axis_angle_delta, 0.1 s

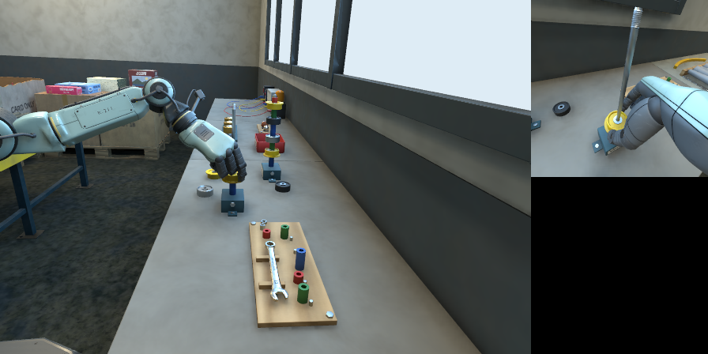R 677 123 98, 36 30 -88, 64 -77 0, 26, tips 19 24 148, 20 85 150, 8 54 76, -13 52 67. Camera 621 -691 394, 16 92 -35, 99 -16 5

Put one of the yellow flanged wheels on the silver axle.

position: 0.0 0.0 -0.2; gripper: 2.7; thumb: 0.0 -0.1 0.0; index: 0.0 0.1 0.0; middle: 0.0 -0.1 0.1; ring: 0.0 0.0 0.0
